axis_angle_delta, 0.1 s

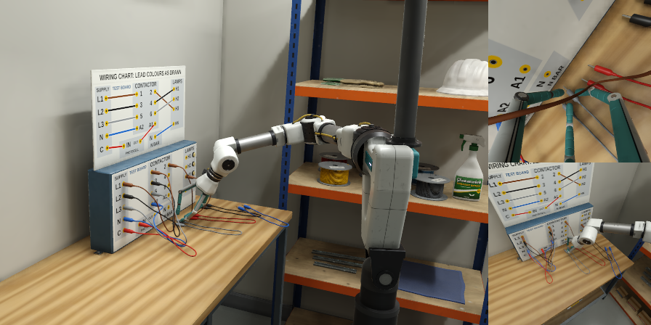R 666 -451 880, 56 -7 -82, -82 11 -57, 27, tips 0 -20 199, 17 10 199, -18 10 200. Base. Camera 269 1229 1525, 10 -97 -24, -99 -11 5

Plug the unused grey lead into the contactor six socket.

position: 0.4 -0.1 -1.8; rotation: -0.58 -0.66 -0.48 0.4; gripper: 2.7; thumb: 0.0 0.0 0.0; index: 0.0 0.0 0.0; middle: 0.0 0.0 0.0
base: 0.0 0.0 0.0
